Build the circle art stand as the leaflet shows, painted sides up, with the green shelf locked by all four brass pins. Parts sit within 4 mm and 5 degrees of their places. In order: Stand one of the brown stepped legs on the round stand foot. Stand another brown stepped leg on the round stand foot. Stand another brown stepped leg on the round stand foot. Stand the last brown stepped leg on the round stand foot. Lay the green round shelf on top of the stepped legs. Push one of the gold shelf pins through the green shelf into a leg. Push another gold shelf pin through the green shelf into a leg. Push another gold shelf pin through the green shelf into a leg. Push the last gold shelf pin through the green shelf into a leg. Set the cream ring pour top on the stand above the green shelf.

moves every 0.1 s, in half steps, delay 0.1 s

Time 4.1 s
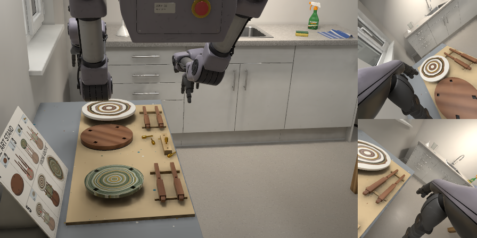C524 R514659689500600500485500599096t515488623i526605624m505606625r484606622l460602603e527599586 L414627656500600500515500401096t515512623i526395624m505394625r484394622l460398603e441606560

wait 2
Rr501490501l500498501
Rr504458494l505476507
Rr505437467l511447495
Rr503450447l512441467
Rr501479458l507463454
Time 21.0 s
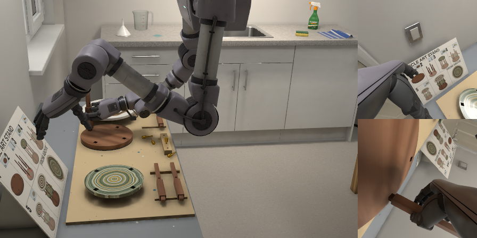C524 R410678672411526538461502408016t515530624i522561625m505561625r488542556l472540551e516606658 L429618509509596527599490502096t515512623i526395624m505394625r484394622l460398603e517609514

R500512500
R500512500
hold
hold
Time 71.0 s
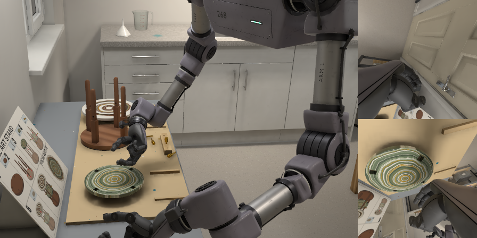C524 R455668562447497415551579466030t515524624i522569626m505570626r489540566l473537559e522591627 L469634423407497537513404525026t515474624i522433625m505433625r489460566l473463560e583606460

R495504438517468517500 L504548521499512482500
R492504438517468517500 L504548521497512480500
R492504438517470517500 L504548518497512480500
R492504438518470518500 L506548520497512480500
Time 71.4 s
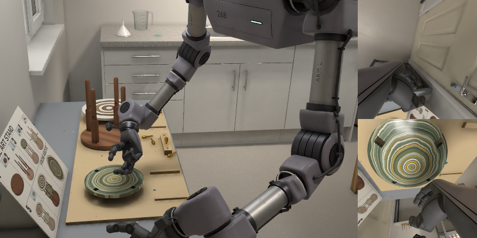C524 R454669549467503406546588486030t515524624i522569626m505570626r489540566l473537559e517594623 L471645428411510545502403525026t515474624i522433625m505433625r489460566l473463560e580606460

R495502438518470518500 L506548520497512480500
R496502439518470516500 L506546520497510480500
R493500436518468518500 L504548521497510480500
R493500439518470518500 L506546520496512482500
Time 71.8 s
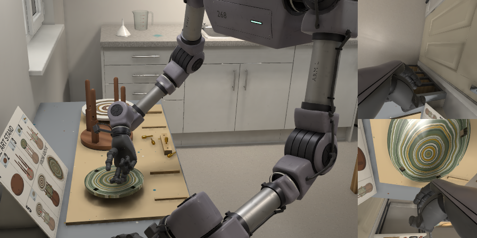C524 R454670535486512402535594506030t515524624i522569626m505570626r489540566l473537559e511598617 L472656432417523552491404527026t515474624i522433625m505433625r489460566l473463560e576606460

R495500441518470518500 L508546523497512480500
R496498439518470518500 L508546523497512480500
R495498441518472518500 L504544521497510480500
R495496441520472520500 L507544521496510482500
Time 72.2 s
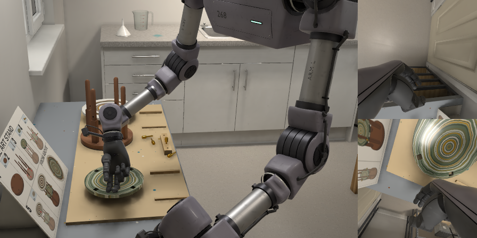C524 R453670523505524403518595524030t515524624i522569626m505570626r489540566l473537559e505602608 L474666437426534557481407531026t515474624i522433625m505433625r489460566l473463560e571606461

R496496442521472518500 L508540520497510483500
R496496445521472518500 L508538520497510483500
R495496446518474518500 L506534517497508483500
R496494453517478517500 L504528516497506486500
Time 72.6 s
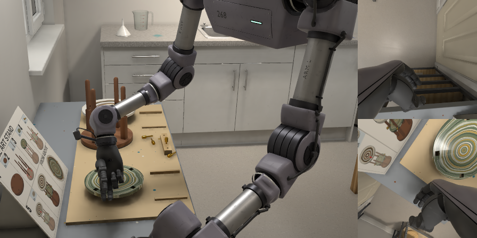C524 R453670511519539410499592540030t515524624i522569626m505570626r489540566l473537559e502606597 L476675441435544562472410534026t515474624i522433625m505433625r489460566l473463560e566605461

R497494463515482513500 L504522513499506490500
R499496479 L504514507499504493500
R500498492503496503500
hold
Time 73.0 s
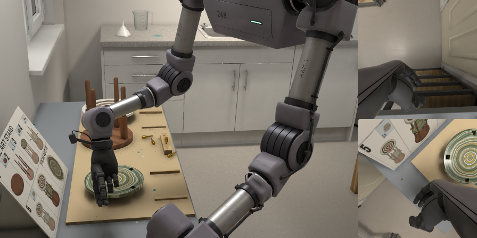C524 R452670503526550417485587547030t515524624i522569626m505570626r489540566l473537559e501608588 L477680444441550564466413537026t515474624i522433625m505433625r489460566l473463560e563605461

hold
hold
hold
B500499497
B498497488
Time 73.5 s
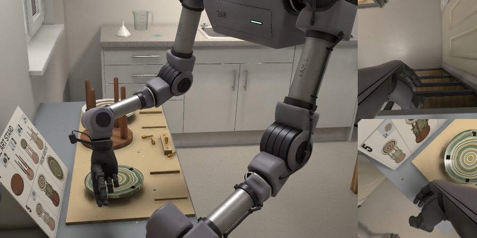C524 R452670504526550417485587547030t515524624i522569626m505570626r489540566l473537559e501608587 L477680444441550563466414537026t515474624i522433625m505433625r489460566l473463560e563605461

B496494475
B494490462
B493487450
R499500501 B491485439
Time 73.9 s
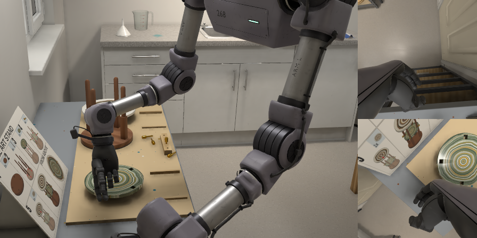C524 R450670513521550416488587548030t515524624i522569626m505570626r489540566l473537559e504608594 L471680452446550567468414539026t515474624i522433625m505433625r489460566l473463560e558605464

B489484431
B488482425
B488481421
B488481420
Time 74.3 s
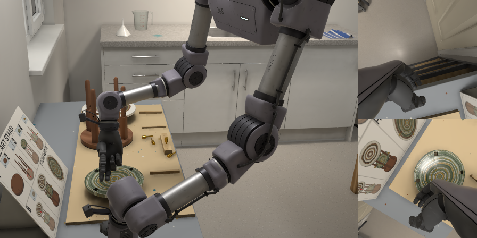C524 R447670546502550413499587550030t515524624i522569626m505570626r489540566l473537559e520608615 L455680482462550577478414545026t515474624i522433625m505433625r489460566l473463560e540605476

B488482422
B488483426
B489484431
B491485440
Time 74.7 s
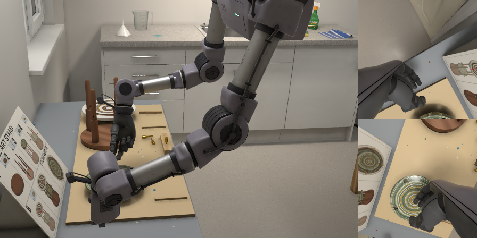C524 R451670575485550415508587549030t515524624i522569626m505570626r489540566l473537559e533608627 L445680511477550583487414549026t515474624i522433625m505433625r489460566l473463560e530605486

B493488450
B494491462
B496494474
B498497488
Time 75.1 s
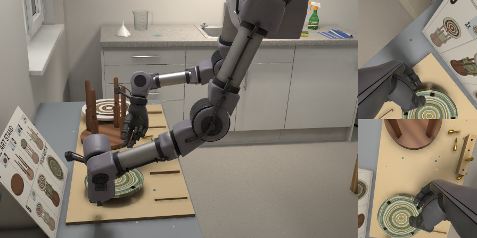C524 R458670597472550418516587547030t515524624i522569626m505570626r489540566l473537559e547608636 L443680534490550586494414550026t515474624i522433625m505433625r489460566l473463560e522605497

hold
hold
hold
hold
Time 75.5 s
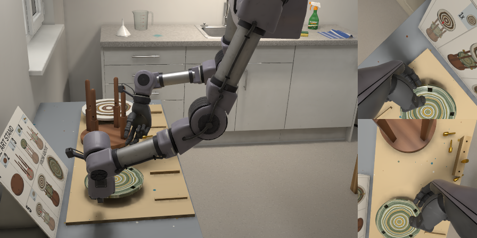C524 R459670599470550418517587547030t515524624i522569626m505570626r489540566l473537559e549608636 L443680537492550586495414550026t515474624i522433625m505433625r489460566l473463560e522605499

hold
R499522496i500498499m500498499
R496544493500498500500t500502500
R496552490t501509498i500495499m500495498r500500499l500500499
